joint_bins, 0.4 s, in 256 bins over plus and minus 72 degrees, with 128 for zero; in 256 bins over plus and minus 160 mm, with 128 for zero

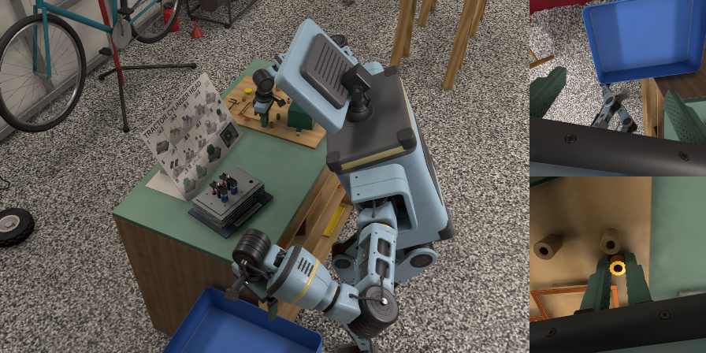R joints 92 83 -81 108 83 -77 -137, 408 -477 28, 0 0 -100, 30 95 0, 17. L joints 96 87 -46 107 97 -115 65, 374 512 257, 0 0 -100, 70 -72 0, 110. Torso joints 425. Base. Camera 277 1221 1399, 6 -71 -70, -100 -5 -4

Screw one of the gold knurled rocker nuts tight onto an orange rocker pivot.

131 129 132 130 130 122 128 21 128 128 128 128 128 128 128 255 128 128 128 128
